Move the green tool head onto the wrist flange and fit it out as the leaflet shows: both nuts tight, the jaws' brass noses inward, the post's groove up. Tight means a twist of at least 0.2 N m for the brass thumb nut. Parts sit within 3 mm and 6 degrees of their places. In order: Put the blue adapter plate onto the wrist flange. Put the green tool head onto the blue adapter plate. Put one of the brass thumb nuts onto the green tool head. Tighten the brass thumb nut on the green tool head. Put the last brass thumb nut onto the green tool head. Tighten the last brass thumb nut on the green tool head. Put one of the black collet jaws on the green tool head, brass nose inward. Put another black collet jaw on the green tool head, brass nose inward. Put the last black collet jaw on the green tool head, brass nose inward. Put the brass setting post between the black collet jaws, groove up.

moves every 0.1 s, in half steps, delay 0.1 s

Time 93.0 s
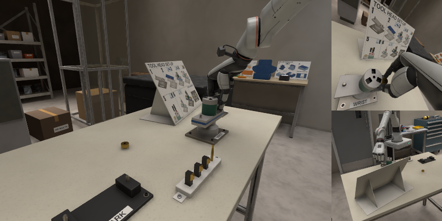C517 R552544423499600502467498594010t517544677i524586678m509564589r485561579l469559572e582438300

Rt502498500i500502500
Rt502495500i499506500m500500503r500499502l500499502
Rt503495500m500496506r501495505l501496504
Rt503496500i498504500m500498510r500499507l500499506
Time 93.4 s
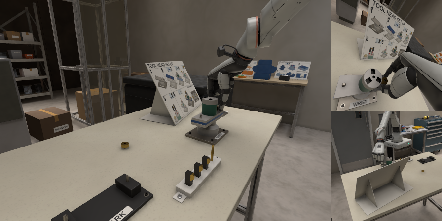C517 R552544423499600502468498595015t519541677i524590678m509564590r485561580l469559572e582438299

Rt503498500m500500505r500499505l501499504
Rm500500503r500502506l501499508
Rt502500500m500500503r500501505
Rt501501500r500500503l501499504
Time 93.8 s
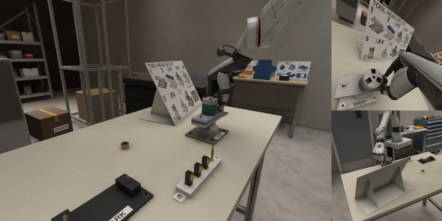C517 R552544423499600502468498595019t522537676i522594678m509561598r486558588l469556580e582438299

Rm500500503r500499502l501500502
Rm500500503r500499502
R500492497500498500500t500496500i500504499m500500503r500499502
R500472500499494499500m499501503
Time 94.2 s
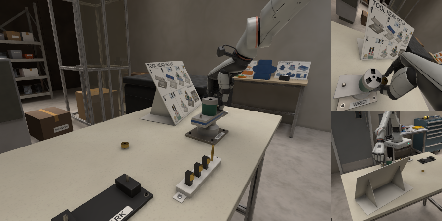C517 R552544423499600502468498595018t523538676i522594678m509561602r486558592l470555585e582438299

R499444504497488494500t499497500i499503500m499501503r500499501
R489418506494474486500t499500500
R469406502492460482500
R438420485493454481500
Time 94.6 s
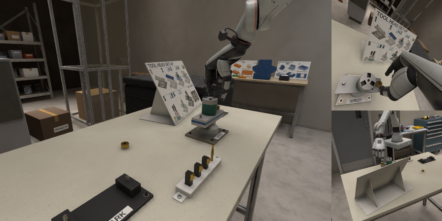C517 R551531425506600499454503589024t522534676i521599678m509561605r486557594l470555585e582438299

R412440469498452479500i500499500
R394468456501452482500
R391494447505452486500
R394516444508456491500
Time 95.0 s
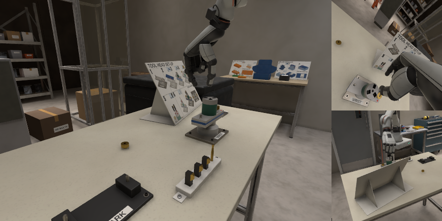C517 R532521418521598503427513568024t522535676i522599678m509561605r486557594l470555585e575440300

R395524443511458497500
R401532443511462502500
R404538442512464505500
R407542442512466508500
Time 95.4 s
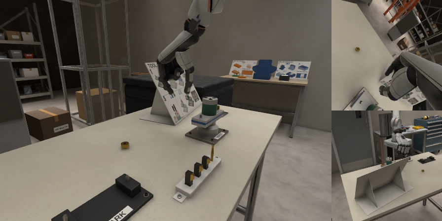C517 R510527408521596518411511543024t522535676i522599678m509561605r486557594l470555585e568437295

R408544444510468509500
R411548444510472509500
R411554444509476511500
R412554445506478511500
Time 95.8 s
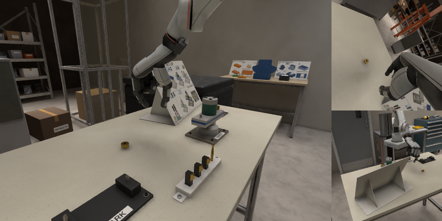C517 R489537397511595530403504522024t522535676i522599678m509561605r486557594l470555585e563437291

R417554446505480510500
R424554450506484508500
R440548459505490507500
R463542475502494504500
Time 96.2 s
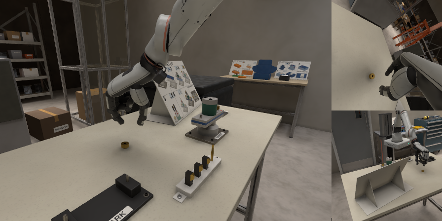C517 R470549387502594535400499509024t522535676i522599678m509561605r486557594l470555585e556440291

R484532488
R496516496
hold
R501496499500500503500
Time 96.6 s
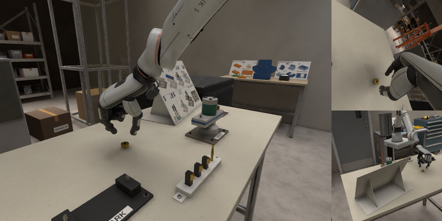C517 R466555385501594535400498507024t522535676i522599678m509561605r486557594l470555585e552443292

hold
hold
R503512497t500503500i500496500
R504526496500498500500t500506499i500493499m500500499r500500499l500500499
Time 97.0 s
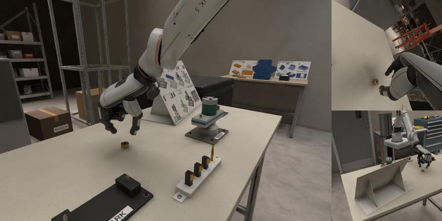C517 R466555385500594535400497507024t522535676i522599678m509561605r486557594l470555585e553443292

R505536494t500501500i500498500m500501500r499500500
R506536497t500503499i500495499
R503534497t500510498i501489497m500500497r500501497l500501497
R501524499t500499501i500499500m500500501r501500500l501500500
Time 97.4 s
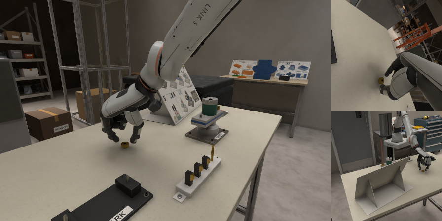C517 R467563384500594535400497506016t522540676i522593678m509562605r485557593l470556584e551446294

R501512499t500503500i500497500m500500499r500500499l501500499
R503504497t500495502i499507502m500500502r500500502l500499502
Rt500497501i499504501
Rt500495501
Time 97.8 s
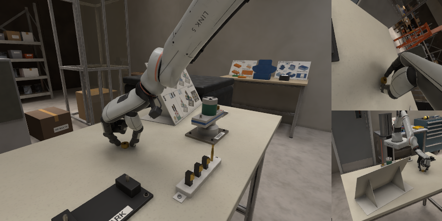C517 R467566384499594535400497506015t521541676i522593678m509562604r486557593l470555584e551447295

Rt500503500i499497500
Rt501506500i500494500
Ri500494500
Rt500505500i501494500
Rt500501499i500497499
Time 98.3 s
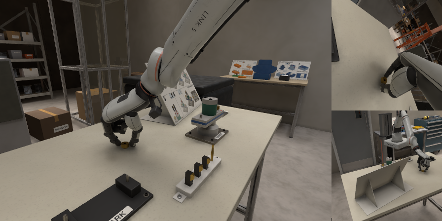C517 R467566384500594535400497506011t521544677i522590679m509561605r486557594l469555585e551447295

Rt501505498i501494498m500500499r500500499l501501499
Rt501509497i501490497m500500496r500500496l501501496
Rt502513497i502489497m500500495
Rt502512497m500500495r500500496l501501496
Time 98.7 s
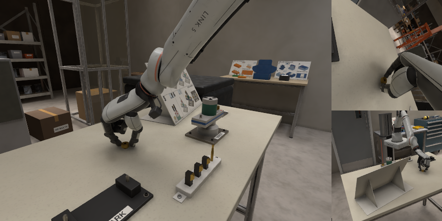C517 R467566384500594535400497506009t521544676i522587678m509562604r486557592l470556583e551447295

Ri501490497m500500495r500500496l501501496
Rm500500496r500500496
Rm500500496r500501496l500501497
Rm500500496r500501496l500501497
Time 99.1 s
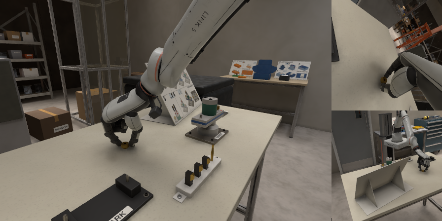C517 R467566384499594535400497506008t521545676i522587678m509562597r486557586l470557578e551447295

R501494499m500500496r499501496l500501497
R501480499m500500496r499501497l500501497
R501462499
R501452499m500501497r500502498l500501498
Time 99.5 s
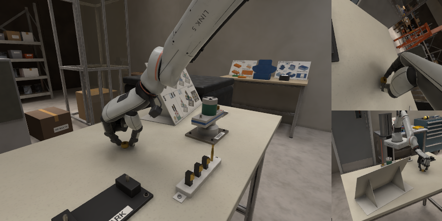C517 R467564384499594535400497506008t521545676i522587678m509562592r486558582l470559574e551446295

R501454499
R501472499
R501488499
hold
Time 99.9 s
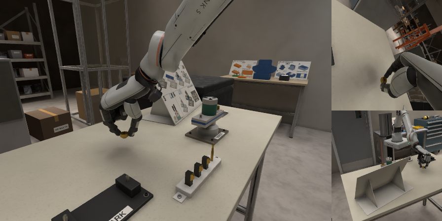C517 R467556384499594535400497506009t521545676i522587678m509563589r486560580l469560572e553443292

hold
R510480501
R521460503500502500500
R541440508500504500500
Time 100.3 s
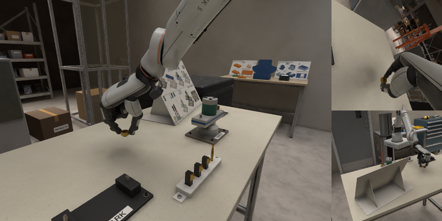C517 R468553385499594535400497506009t522545676i522587678m509563589r486560580l469560572e553442292

R560434511500506500500
R577436516500508500500
R590444520499508499500
R599452522499508499500
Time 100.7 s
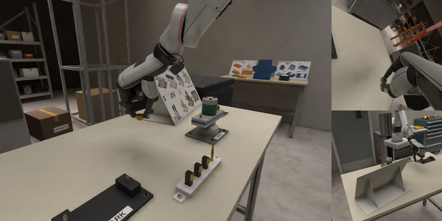C517 R482540387501593536401496511009t522545676i522587678m509563589r486560580l469560572e561434287

R603462523499508499500
R609472523499508499500
R609480523500508497500
R609488523500508497500
